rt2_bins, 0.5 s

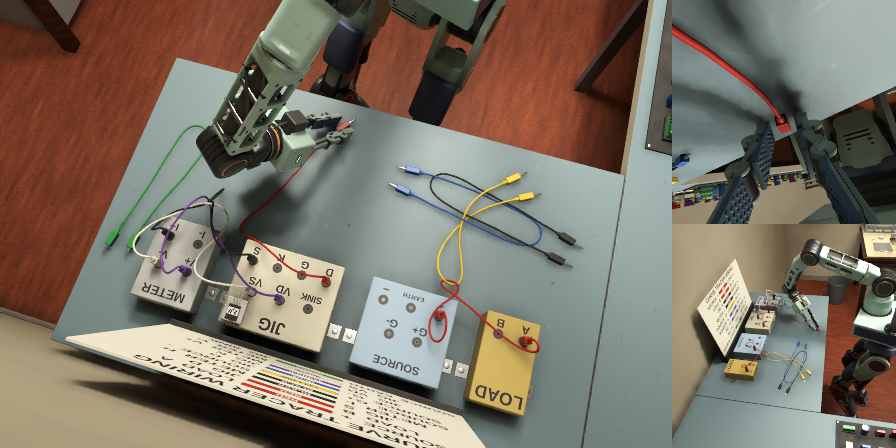R 338 50 823, -73 23 -64, -29 -96 -1, 26. Base. Camera 729 342 1772, -23 -18 -95, -58 81 -1

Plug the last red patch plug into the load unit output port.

0 129 128 128 128 127 128 254 128 128 128
